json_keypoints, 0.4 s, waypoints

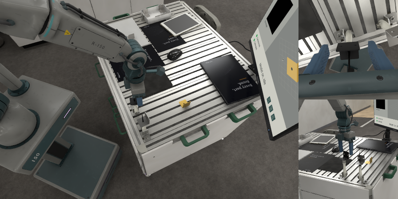R 451 286 160, 0 0 -100, 50 -86 0, 66. Camera 633 -35 723, -20 48 -85, 94 35 -2
{"arm": {"points": [450.7, 286.1, 280.4, 428.8, 323.6, 160.5, 472.4, 249.0, 160.3]}}

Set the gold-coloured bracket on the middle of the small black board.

{"arm": {"points": [483.7, 305.9, 305.0, 462.5, 342.7, 184.8, 505.3, 267.6, 185.3]}}
